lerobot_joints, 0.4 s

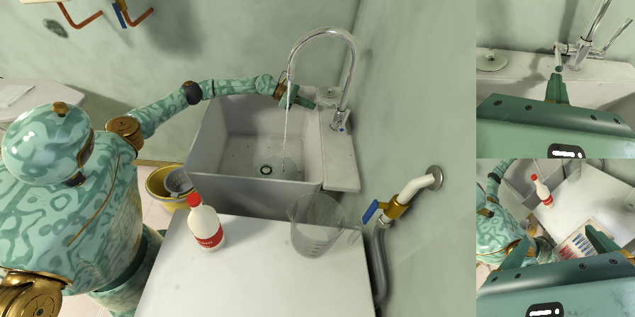R joints 36 102 50 90 -88 144 -67, 357 -387 1170, 31 66 -69, 83 -54 -15, 110. L joints 100 66 -74 64 -63 31 -53, 789 505 871, 91 -25 -32, -27 -96 -2, 0. Torso joints 90. Camera 634 -264 1447, -14 64 -75, 99 10 -10
{"right_j1.pos": 35.9, "right_j2.pos": 102.5, "right_j3.pos": 50.3, "right_j4.pos": 89.5, "right_j5.pos": -87.7, "right_j6.pos": 143.5, "right_j7.pos": -67.1, "right_grip.pos": 100, "left_j1.pos": 99.8, "left_j2.pos": 66.0, "left_j3.pos": -73.6, "left_j4.pos": 64.2, "left_j5.pos": -63.4, "left_j6.pos": 30.8, "left_j7.pos": -52.9, "left_grip.pos": 0, "t1.pos": 90.4}

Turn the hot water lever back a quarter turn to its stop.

{"right_j1.pos": 36.2, "right_j2.pos": 102.9, "right_j3.pos": 50.4, "right_j4.pos": 89.0, "right_j5.pos": -87.9, "right_j6.pos": 144.1, "right_j7.pos": -67.6, "right_grip.pos": 100, "left_j1.pos": 111.2, "left_j2.pos": 64.7, "left_j3.pos": -82.2, "left_j4.pos": 63.1, "left_j5.pos": -68.2, "left_j6.pos": 31.7, "left_j7.pos": -44.8, "left_grip.pos": 0, "t1.pos": 87.6}
